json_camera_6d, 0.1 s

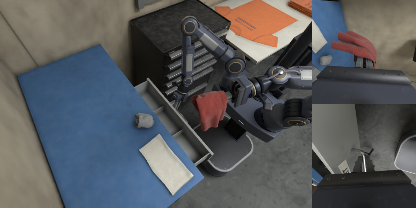R 133 28 1278, -29 83 48, 71 -15 69, 12. L 199 -4 643, -93 37 2, -23 -52 -83, 5. Base. Camera 1836, 2 -55 -83
{"right": {"position": [0.133, 0.028, 1.278], "rotation": [-0.641, -0.537, 0.549, 0.712, -0.148, 0.686], "gripper": 0.012}, "left": {"position": [0.199, -0.004, 0.643], "rotation": [0.297, 0.771, -0.564, -0.227, -0.517, -0.826], "gripper": 0.005}, "base": [0.000, 0.000, 0.000]}

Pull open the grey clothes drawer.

{"right": {"position": [0.186, 0.003, 1.302], "rotation": [-0.623, -0.535, 0.571, 0.757, -0.225, 0.614], "gripper": 0.008}, "left": {"position": [0.198, -0.004, 0.643], "rotation": [0.297, 0.769, -0.566, -0.227, -0.519, -0.824], "gripper": 0.000}, "base": [0.000, 0.000, 0.000]}
